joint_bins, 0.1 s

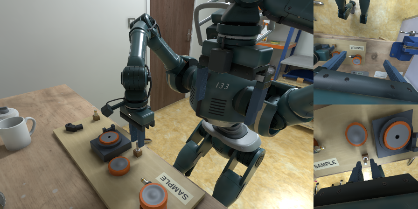R joints 137 1 -130 86 -35 69 48, 441 9 74, 0 0 -100, 13 -99 0, 25. L joints 158 41 -121 93 -42 107 -135, 361 229 277, 0 0 -100, 0 100 0, 110. Torso joints 266. Base. Camera 663 420 449, -52 -72 -47, -82 58 2

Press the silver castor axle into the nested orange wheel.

126 128 128 130 126 125 130 59 128 128 128 128 128 128 128 255 128 128 128 128
